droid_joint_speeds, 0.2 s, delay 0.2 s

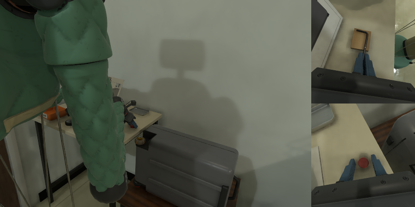R joints 5 6 -26 101 -21 -78 -130, 714 -110 16, 56 -24 -80, -40 -92 0, 44. L joints 5 20 -14 101 58 -95 99, 604 160 18, -13 -59 -80, -98 22 0, 5. Torso joints 856. Base. Camera -261 -534 559, 90 27 -35, 31 -95 7

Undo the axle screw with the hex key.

[-0.01, 0.00, 0.04, 0.33, 0.09, -0.20, -0.06, 0.60, 0.01, 0.01, 0.02, 0.07, 0.02, -0.06, 0.06, 1.00, -0.002, 0.000, 0.000, 0.00]
